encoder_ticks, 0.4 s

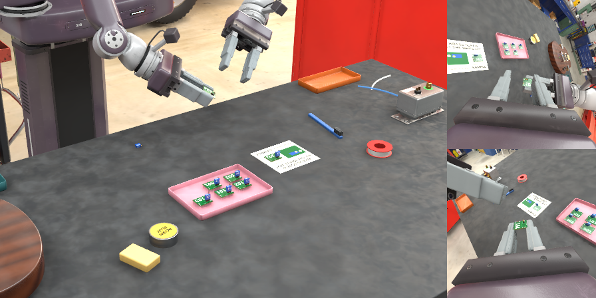R joints -1 20 62 69 107 44 39, 554 -32 979, 51 68 -53, 76 -64 -9, 24. L joints 0 9 82 39 -100 -46 -76, 574 32 1027, 45 -71 -55, -45 -71 54, 44. Torso joints 758. Camera 1608 -881 1585, -67 57 -48, 64 77 2
2040,2277,2750,2837,3263,2554,2490,24,2048,2156,2978,2493,906,1526,1185,44,758

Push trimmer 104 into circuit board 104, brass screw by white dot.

2200,2237,2760,2858,3222,2571,2651,14,1935,2076,3022,2573,1019,1766,1172,44,763
